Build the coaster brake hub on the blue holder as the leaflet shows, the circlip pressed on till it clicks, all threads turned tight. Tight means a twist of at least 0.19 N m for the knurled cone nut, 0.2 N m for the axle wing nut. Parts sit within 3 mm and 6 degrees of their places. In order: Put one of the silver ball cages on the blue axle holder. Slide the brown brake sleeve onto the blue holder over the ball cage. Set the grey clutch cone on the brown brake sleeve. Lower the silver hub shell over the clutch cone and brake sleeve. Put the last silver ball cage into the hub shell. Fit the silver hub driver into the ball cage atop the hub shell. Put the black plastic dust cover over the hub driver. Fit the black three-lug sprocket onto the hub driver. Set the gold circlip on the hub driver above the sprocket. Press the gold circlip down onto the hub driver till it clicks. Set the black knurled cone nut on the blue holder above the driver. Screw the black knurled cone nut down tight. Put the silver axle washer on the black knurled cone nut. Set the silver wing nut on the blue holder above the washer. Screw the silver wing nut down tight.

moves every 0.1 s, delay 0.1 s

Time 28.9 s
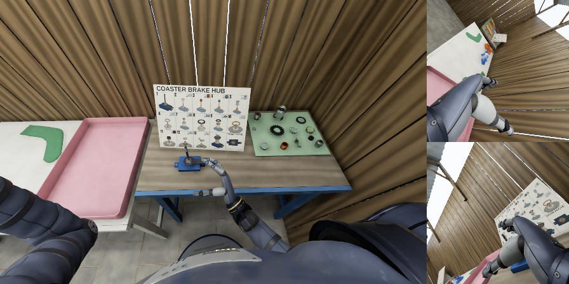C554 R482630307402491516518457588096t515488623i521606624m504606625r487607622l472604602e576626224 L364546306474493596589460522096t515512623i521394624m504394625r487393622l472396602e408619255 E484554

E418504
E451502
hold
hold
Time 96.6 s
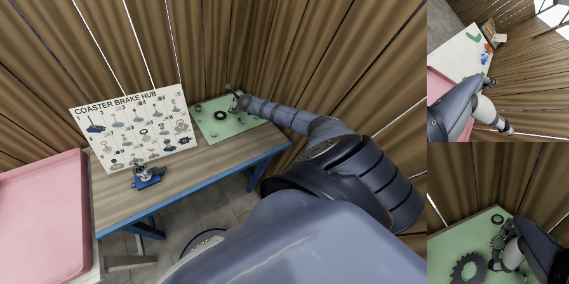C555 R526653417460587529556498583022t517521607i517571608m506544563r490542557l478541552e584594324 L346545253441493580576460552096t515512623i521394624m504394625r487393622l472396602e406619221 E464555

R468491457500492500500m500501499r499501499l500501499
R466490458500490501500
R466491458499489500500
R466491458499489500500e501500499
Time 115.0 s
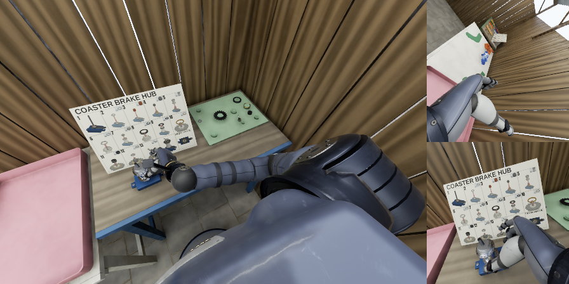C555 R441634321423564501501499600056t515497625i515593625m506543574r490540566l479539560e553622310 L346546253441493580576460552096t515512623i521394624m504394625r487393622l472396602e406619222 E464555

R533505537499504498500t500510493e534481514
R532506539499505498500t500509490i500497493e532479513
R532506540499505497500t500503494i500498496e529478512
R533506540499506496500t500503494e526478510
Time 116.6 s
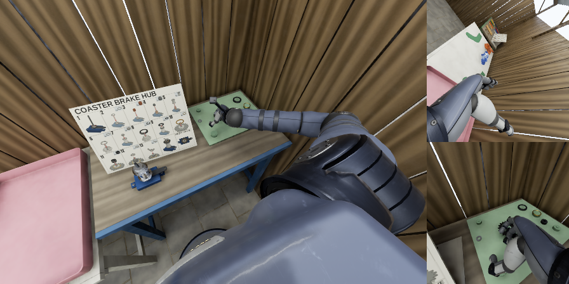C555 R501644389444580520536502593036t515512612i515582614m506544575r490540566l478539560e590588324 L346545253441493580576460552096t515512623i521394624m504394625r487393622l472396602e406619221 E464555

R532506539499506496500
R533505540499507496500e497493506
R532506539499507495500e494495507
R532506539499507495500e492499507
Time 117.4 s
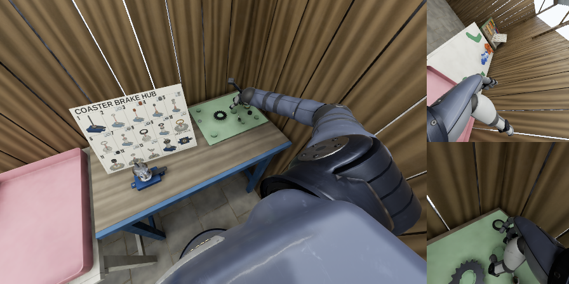C555 R530651425458587526553500585036t515512612i515582614m506544575r490540566l478539560e586586329 L346546253441493580576460552096t515512623i521394624m504394625r487393622l472396602e406619221 E464555

R527505534500504498500
R523504528500504498500
R517503520500503498500
R511502513
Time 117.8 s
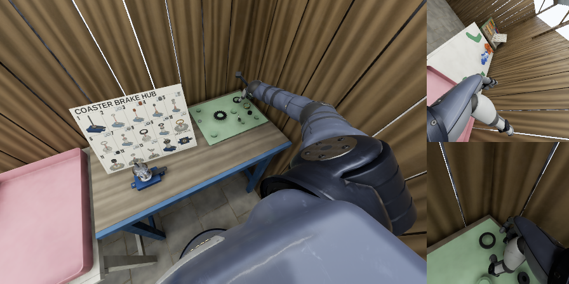C555 R542653438462589527558500582036t515512612i515582614m506544575r490540566l478539560e577588333 L346546253441493580576460552096t515512623i521394624m504394625r487393622l472396602e406619221 E464555

R506501508
hold
hold
R499500500
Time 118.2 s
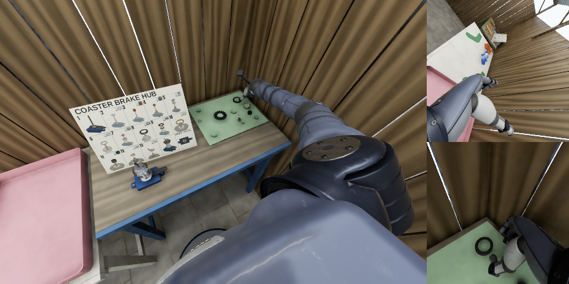C555 R544654441463589527558499581036t515512612i515582614m506544575r490540566l478539560e574588335 L346546253441493580576460552096t515512623i521394624m504394625r487393622l472396602e406619221 E464555

R495505503
R491511507
R488516510
R487517511
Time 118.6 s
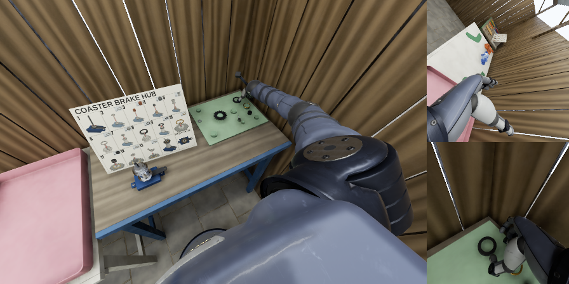C555 R542657443463589527558499581036t515512612i515582614m506544575r490540566l478539560e569589336 L346546253441493580576460552096t515512623i521394624m504394625r487393622l472396602e406619221 E464555

R489516508
R493513505
R497511502
R498509501
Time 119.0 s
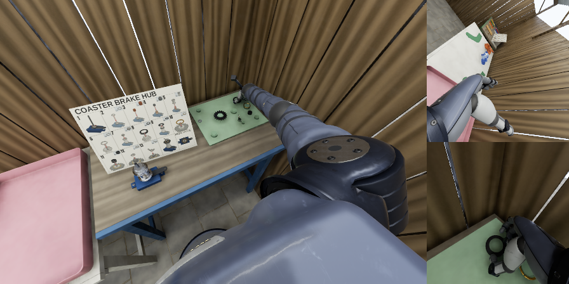C555 R538663447463589527558499581036t515512612i515582614m506544575r490540566l478539560e556591339 L346546253441493580576460552096t515512623i521394624m504394625r487393622l472396602e406619221 E464555

hold
hold
hold
R500503500500500499500t500504496i500496494
Rt501505495i501495494
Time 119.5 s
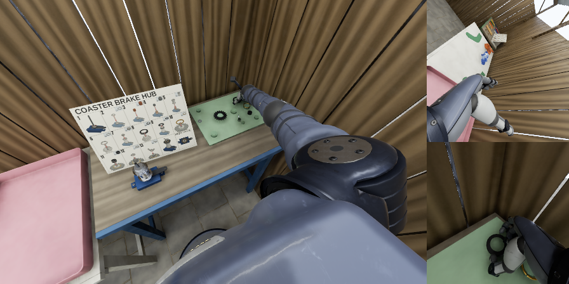C555 R538665447463589527558499581036t516512612i515582613m506544575r490540566l478539560e551591340 L346546253441493580576460552096t515512623i521394624m504394625r487393622l472396602e406619222 E464555

Ri501496495
Rt500500499i500501500
R500499500t499503500i500497500m500500499r500500499
Ri500496500m500500497r500501498l501500498
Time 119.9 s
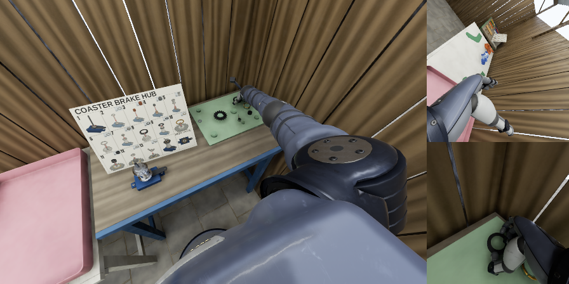C555 R538665447464589527558499581031t516516607i516579608m506544575r490540566l478539560e550592340 L346546253441493580576460552096t515512623i521394624m504394625r487393622l472396602e406619221 E464555

Rt500504499r501500497
Rm500500497l500500497
Ri501496499m500500497r500500497
Rt501506499i501494498m500500497l500500498
Ri501493498m500500497r500501498l500501498
R500499500t501507498m500500497r500501498
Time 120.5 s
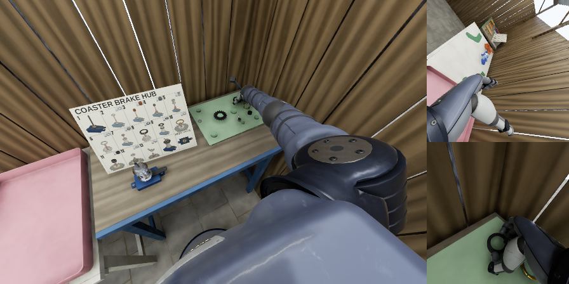C555 R538665447464589527558499581029t516516607i516578608m506544570r490540562l478539556e550592340 L346546253441493580576460552096t515512623i521394624m504394625r487393622l472396602e406619221 E464555

R500494500t500508498i501492497r500501498l501501498
R500487499t500509498i501491497m500501498r500501498l500501498
R499480493
R496476485t500509498i502489497m500501498r500501498l500501498e544493492
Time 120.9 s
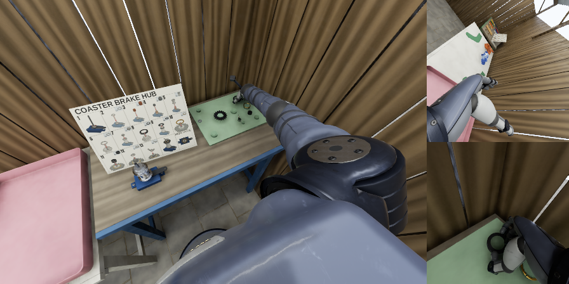C555 R538662447464589527558498581029t517517607i516578608m506544566r490541559l479541554e555591339 L346546253441493580576460552096t515512623i521394624m504394625r487393622l472396602e406619221 E464555

R492482472500498500500
R488490459500496501500
R484492453500495501500t499510497i501489496m500500498r499501498l500500499
R481492451499494500500
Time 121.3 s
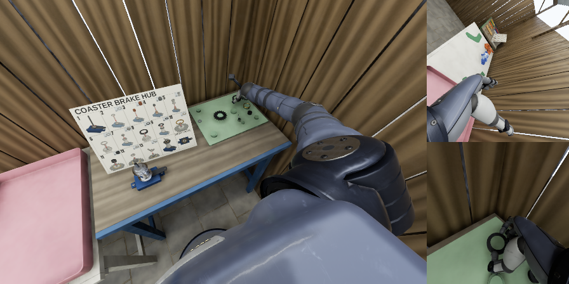C555 R534655435464589527556498583030t517517607i516578608m506545565r490542558l478542552e575589334 L346546253441493580576460552096t515512623i521394624m504394625r487393622l472396602e406619221 E464555

R478492451499492500500
R476492453499491501500
R476493453499491501500e519487493
R476493453499491500500
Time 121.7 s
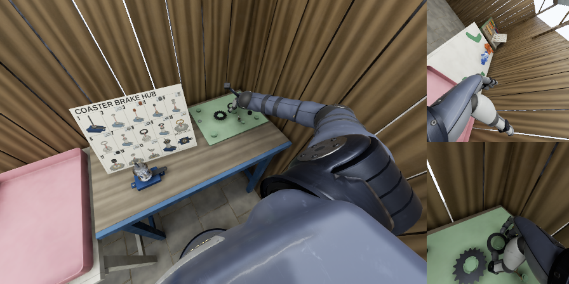C555 R525651414461589523547498588029t516517607i516578608m506545563r490543556l478542551e588585328 L346546253441493580576460552096t515512623i521394624m504394625r487393622l472396602e406619221 E464555

R476492453499490500500
R475492453499490500500
R476492454500491500500
R475492454500491501500
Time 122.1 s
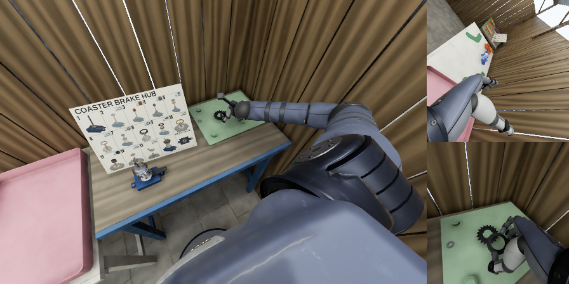C555 R514647393458589517535498594029t516517607i516578608m506545563r490543556l478542551e593581325 L346545253441493580576460552096t515512623i521394624m504394625r487393622l472396602e406619221 E464555

R474492454499490501500
R473492455499490500500e498503500
R471492457500490500500e494506502
R468491460500490500500
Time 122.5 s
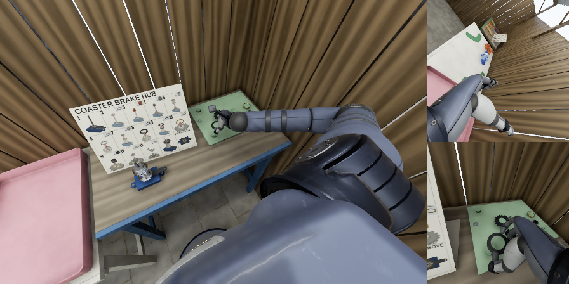C555 R502644373456589511522498598029t516517607i516578608m506545563r490543556l478542551e594582324 L346545253441493580576460552096t515512623i521394624m504394625r487393622l472396602e406619221 E464555

R465490462499490500500
R462490464499489500500
R460490467500489500500
R459490469500489500500
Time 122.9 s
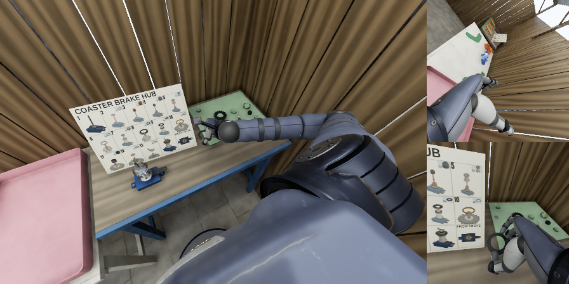C555 R487639356455589504506499600029t516517607i516578608m506545563r490543556l478542551e588590325 L346546253441493580576460552096t515512623i521394624m504394625r487393622l472396602e406619221 E464555

R458490469500489500500e466521507
R457490469500489500500e463519507
R457490470500489500500e461518505
R458490470499489500500e459516504
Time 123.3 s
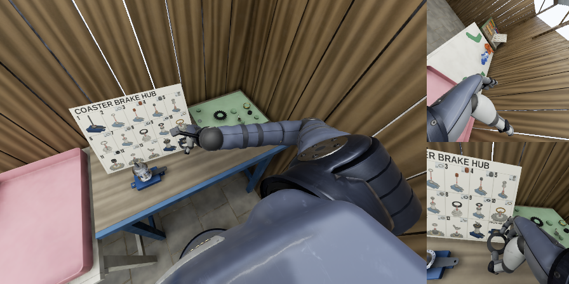C555 R468635342455589497489498599029t516517607i516578608m506545563r490543556l478542551e573599328 L346545253441493580576460552096t515512623i521394624m504394625r487393622l472396602e406619221 E464555

R457489471499490501500e457515503
R456489474500491501500e454512502
R455491477500492500500e451509500
R454492481500494500500e450506498
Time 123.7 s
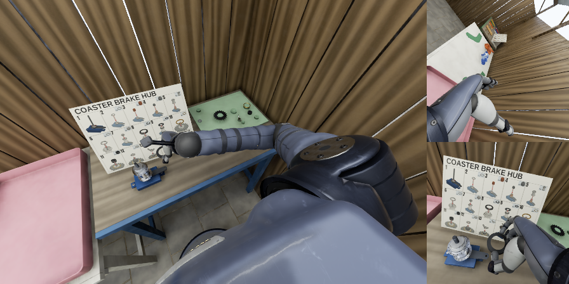C555 R449630329456589489474499597029t516517607i516578608m506545563r490543556l478542551e554606329 L346545253441493580576460552096t515512623i521394624m504394625r487393622l472396602e406619221 E464555

R460495483500497500500
R468499483
R478502485
R487502490
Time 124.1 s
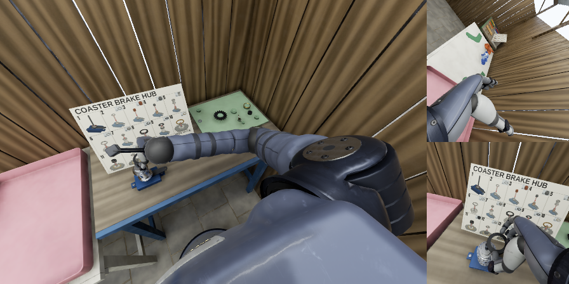C555 R431628321457589487469499595029t516517607i516578608m506545563r490543556l478542551e534609327 L346546253441493580576460552096t515512623i521394624m504394625r487393622l472396602e406619221 E464555

R494501496
hold
hold
hold
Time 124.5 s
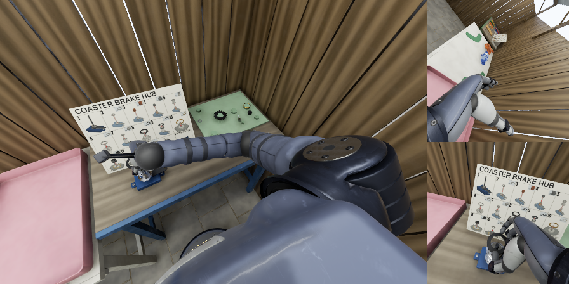C555 R427629319457589487469499595029t516517607i516578608m506545563r490543556l478542551e530610325 L346546253441493580576460552096t515512623i521394624m504394625r487393622l472396602e406619221 E464555

hold
R501501499
R502502499
R501506499
R500510500
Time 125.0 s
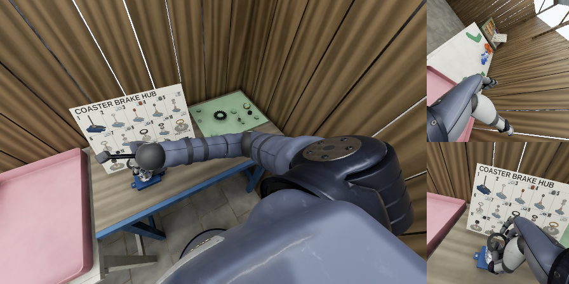C555 R428630318456589487469499595029t516517607i516578608m506545563r490543556l478542551e530610325 L346546253441493580576460552096t515512623i521394624m504394625r487393622l472396602e406619221 E464555

R500516500e504502498
R501519500e505503498
R501517500e505504497
R500514500
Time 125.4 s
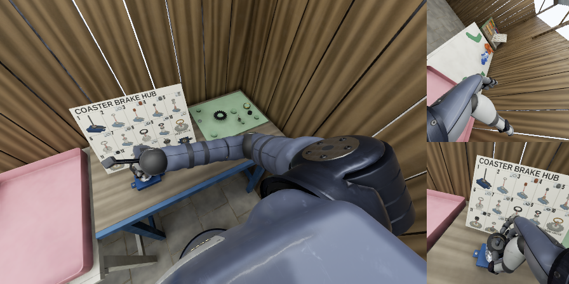C555 R428637318457589487469499595029t516517607i516578608m506545563r490543556l478542551e532611324 L346546253441493580576460552096t515512623i521394624m504394625r487393622l472396602e406619221 E464555

R500511500
R500508500
R500504500
hold
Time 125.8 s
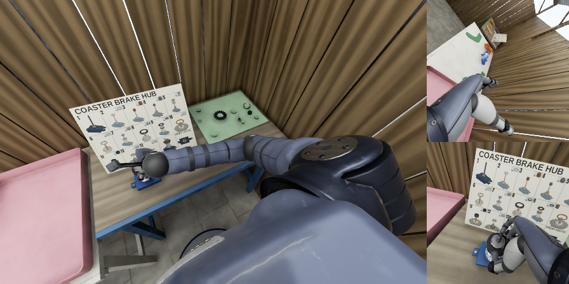C555 R427641319456589487469498595029t516517608i516578608m506545563r490543556l478542551e533613323 L346545253441493580576460552096t515512623i521394624m504394625r487393622l472396602e406619222 E464555

hold
R500501500500501500500t499507498i501491498
R500501500500502500500t500502499i501497499
R500501500500502500500t500499500i500501501
R501500500t500498501i500502503
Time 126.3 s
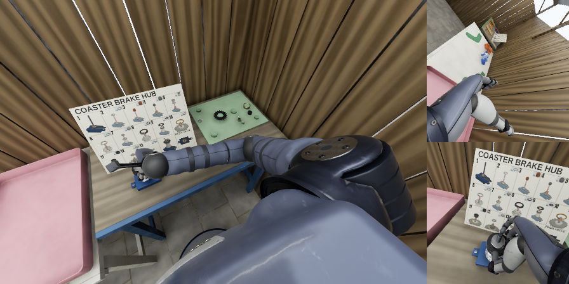C555 R427641319456589488470498595030t516517607i516578608m506545563r490543556l478542551e533613323 L346545253441493580576460552096t515512623i521394624m504394625r487393622l472396602e406619221 E464555

R506493501t499496503i499504506
R513486504t499495505i499505508
R523484508t499493508m500499505r500499502l501498502
R530485510m500500506r500498506l501497503e527490512
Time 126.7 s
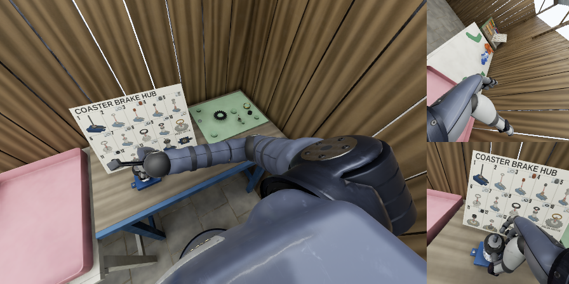C555 R430638319456589489471498596036t516513610i515583614m506545563r490543556l478542551e535613323 L346546253441493580576460552096t515512623i521394624m504394625r487393622l472396602e406619221 E464555

R529483512m500500506r500499504l501498505e526487513
R522480513t500500501m500500506r500499503
R513483510m500499505r500500502
R506488507m500499504r500500502l500500502
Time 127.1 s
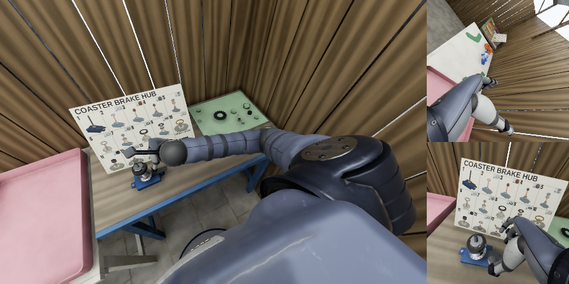C555 R442630324456589489471498596041t515508616i515584617m506544570r490541561l479539556e546608328 L346545253441493580576460552096t515512623i521394624m504394625r487393622l472396602e406619221 E464555

R502494504r500500502
Rr500500502l500500502
Rr500500502
Rr500500502l501500502
hold
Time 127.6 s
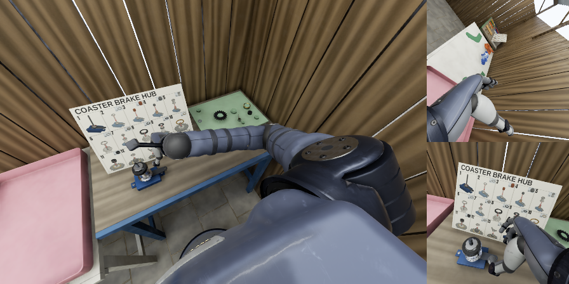C555 R444627326456589488471498596040t515509616i515584617m506543574r490541565l478539558e548607330 L346546253441493580576460552096t515512623i521394624m504394625r487393622l472396602e406619221 E464555

Rt500498502i501503503m500500504
Rt501492506i503510507m499505523
Rt500485507i505515508m498528544
Rt499483504i505514504m498552543r500499500
Rt500489501i506507501m500552526
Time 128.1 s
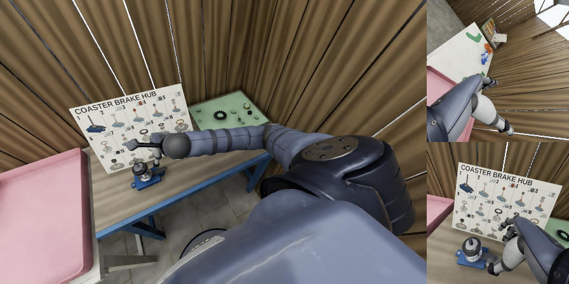C555 R444627326456589489471498596057t516500622i518596624m505549600r490541566l479539560e548607330 L346546253441493580576460552096t515512623i521394624m504394625r487393622l472396602e406619221 E464555

Rt501494500i504505499m503537507
Rt500497499m502517500
Rt500498500
hold
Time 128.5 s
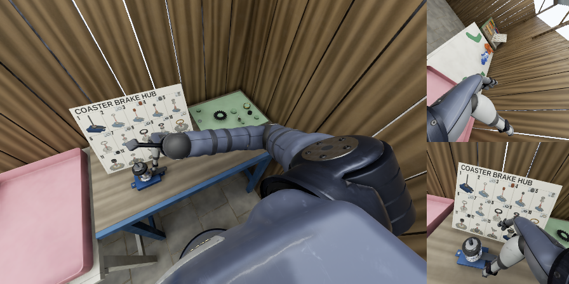C555 R444627326456589488471498596096t516488623i523605624m506604625r490540566l479539560e548607330 L346546253441493580576460552096t515512623i521394624m504394625r487393622l472396602e406619221 E464555

Rm500501500
hold
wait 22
R509502505500501499500t499509501i500492501m500494500
R519504512500502497500
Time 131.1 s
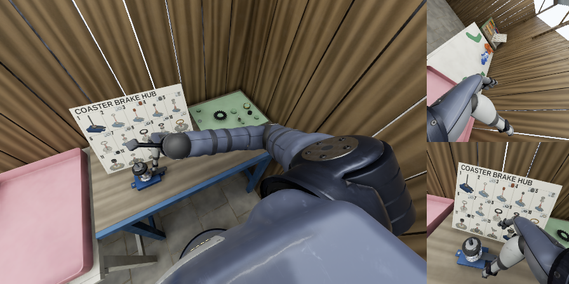C555 R444627326456589489471498596096t516488623i523605624m506606625r490540566l479539560e548607330 L346546253441493580576460552096t515512623i521394624m504394625r487393622l472396602e406619221 E464555

R529506518500504496500m500495500
R536507523500505495500t500503501e533487504
R540509526500506494500t500500501m500497500e536483504
R541509527500507494500m500497500e535482503
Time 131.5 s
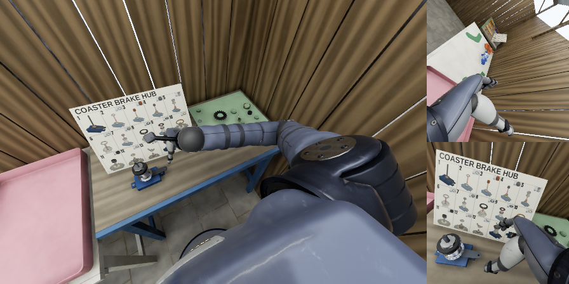C555 R458630335461592491477500597087t515497624i523598625m506600625r490540566l479539560e559603331 L346546253441493580576460552096t515512623i521394624m504394625r487393622l472396602e406619221 E464555

R540509527500507493500
R540509528500507492500
R539509531501507492500
R538509532501507493500
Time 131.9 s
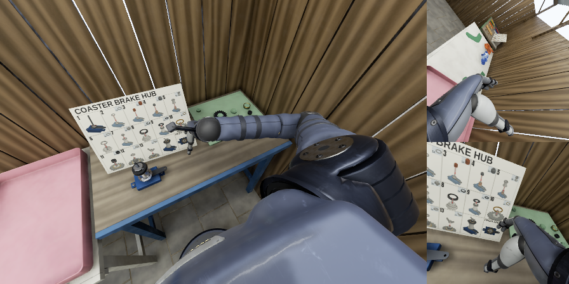C555 R476634347471595495488502599087t515496625i523598625m506598625r490540566l479539560e573595331 L346545253441493580576460552096t515512623i521394624m504394625r487393622l472396602e406619221 E464555

R535509534500507493500
R533508537500507493500e514482501
R531508539501507493500e510484502
R529508540501507493500e506489502
